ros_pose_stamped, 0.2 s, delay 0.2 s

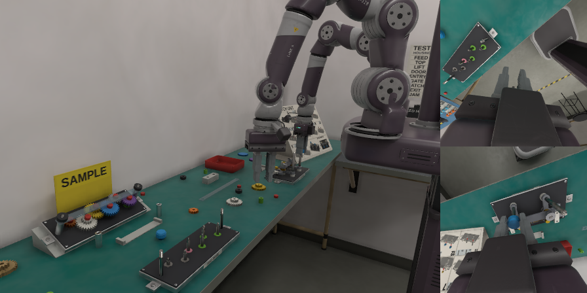R 371 -287 109, 0 0 -100, 12 99 0, 27. L 291 319 177, 0 0 -100, -77 -64 0, 23. Base. Camera -14 1056 450, 50 -83 -24, -85 -52 4
right_pose: {position: {x: 0.3715, y: -0.2871, z: 0.1086}, orientation: {x: -0.061, y: -0.998, z: -0.001, w: 0.000}}
right_gripper: {position: 0.0271}
left_pose: {position: {x: 0.2914, y: 0.3192, z: 0.1767}, orientation: {x: 0.905, y: -0.425, z: -0.001, w: 0.000}}
left_gripper: {position: 0.0227}
base: {forward: 0.0000, left: 0.0000, turn_left: 0.000}

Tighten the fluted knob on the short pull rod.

right_pose: {position: {x: 0.3716, y: -0.2872, z: 0.1080}, orientation: {x: -0.062, y: -0.998, z: -0.001, w: 0.001}}
right_gripper: {position: 0.0421}
left_pose: {position: {x: 0.2915, y: 0.3191, z: 0.1766}, orientation: {x: 0.905, y: -0.425, z: 0.000, w: 0.000}}
base: {forward: 0.0000, left: -0.0001, turn_left: 0.000}
